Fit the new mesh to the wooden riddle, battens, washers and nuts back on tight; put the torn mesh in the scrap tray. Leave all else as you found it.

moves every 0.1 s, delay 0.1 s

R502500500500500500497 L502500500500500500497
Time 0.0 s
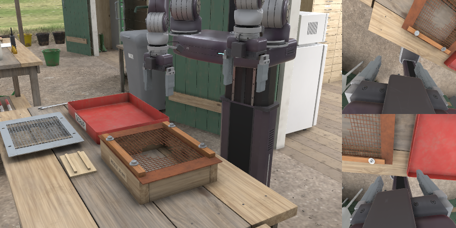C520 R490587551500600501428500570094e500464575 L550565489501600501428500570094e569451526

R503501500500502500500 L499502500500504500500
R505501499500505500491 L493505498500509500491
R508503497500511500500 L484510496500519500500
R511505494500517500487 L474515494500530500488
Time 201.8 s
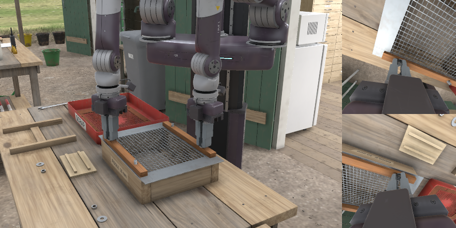C520 R456608500499600500419499559012e464483520 L524608488500600499441501581012e532481497

R500500502499560499500 L499499501500559499500
R500500502499560499500 L499499502500559499500
R500500502500561499500 L499499502500561500500
R500500501500560499500e501503501 L499499502500560500500e501502499
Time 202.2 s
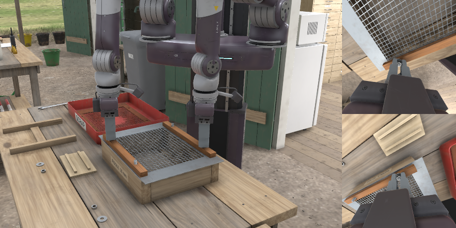C520 R456608500499600500493500600012e464483520 L524608488500600499523501597012e532481498

R500500501499561499500 L499499502500560500500
R500500501499561499500 L499499502500563500500
R500500501499560499500 L499499502500563500500
R500500501499560499500 L499499502500561500500
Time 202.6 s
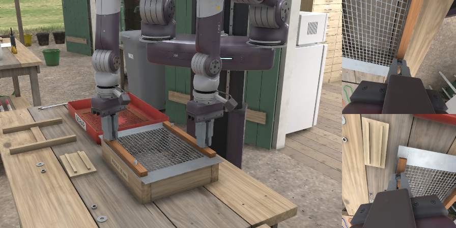C520 R456608500500600500572500569012e464483521 L524608488500600499589500545012e532481497

R500500501500560500500 L499499502500560500500
R500500501500559500500 L499499502500559500500
R500500501499541499500 L499499502501540500500
R500500501499517499500e501503501 L499499502501517500500e502502498
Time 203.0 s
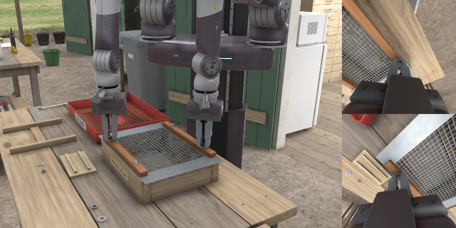C520 R456608500500600501600500493012e464483520 L524608488500600499593500464012e532481498

hold
hold
L500499503
hold
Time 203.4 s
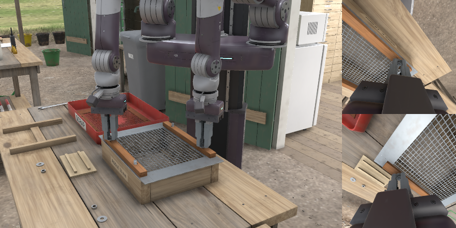C520 R456608500500600500599500485012e464483521 L524608487500600500590500457012e532481497

hold
R500500501500500500510 L500499503500500500510
R500500501500500500509 L500499503500500500509
hold
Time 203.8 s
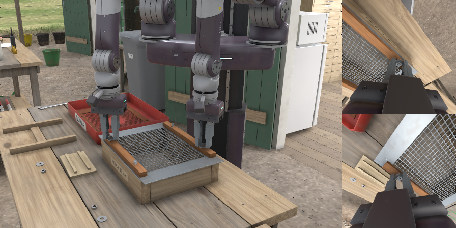C520 R456608500500600500599500485022e464483521 L524608487500600500590500456022e532481497

hold
R499500501499498500500 L500500502500498500500
R499500501500480500500 L499500502500480500500
R499499502500457500500 L499500501500457500500
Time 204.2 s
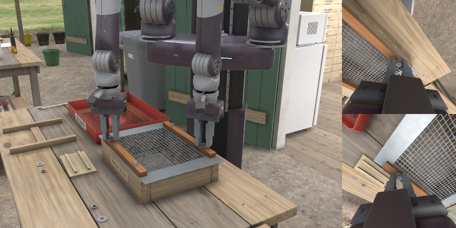C520 R456608500500600500599500489021e464484521 L524608488500600500592500460021e532481497

R499499502500444500500 L499500501500444500500
R499499501500440501500 L500499501500440500500
R500500501500439501500 L500499501500440500500
R500500501500440500500 L500499501500440500500
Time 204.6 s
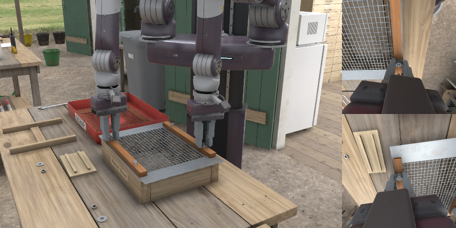C520 R456608500499600500577500564021e464483521 L524608488499600500592501539021e532481497

R499500502500440500500 L499499501500441500500
R499499501500440500500 L499500502500440500500
R499499501500440501500 L499500502501440499500
R499500501500439501500 L500500502501440499500
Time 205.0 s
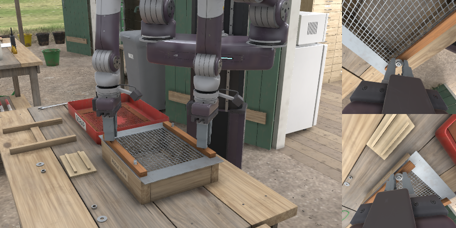C520 R456608500500600500501500600021e464483520 L524608488499600500530501595021e532481497

R499500501500439500500 L500499501500440499500
R500500501501441500500e500502500 L500499501500441499500e500501501
R499500502500441501500 L499500501501441499500
R500500503500440501500 L501500502501437499500
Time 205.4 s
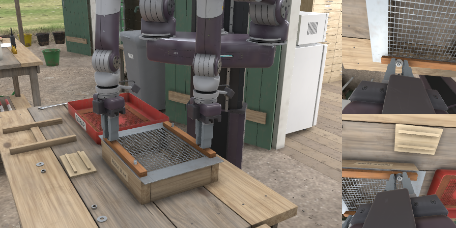C520 R456607500500600500417500556021e464483521 L524608488499600500456500590021e532481497

R500502501500518500500 L499501500500499500500
hold
R499502500500523499500
R499500501 L499500501
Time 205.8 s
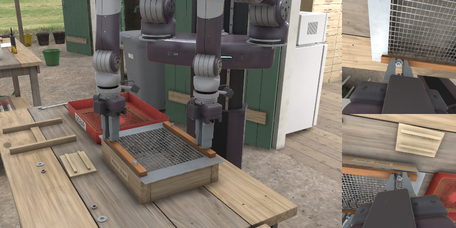C520 R456608500500600500427500568021e464483520 L524608488499600500455500589021e532481497

hold
R499499502 L499499501
R499497501 L499497501
R500495501 L499495501
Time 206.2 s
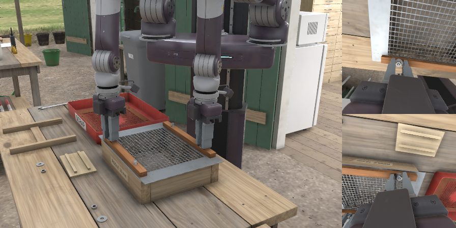C520 R456608500500600500427500568021e463483520 L524608488499600500455500589021e532481497

R500494501 L500494502
R499495502 L500495502
R499497501
hold
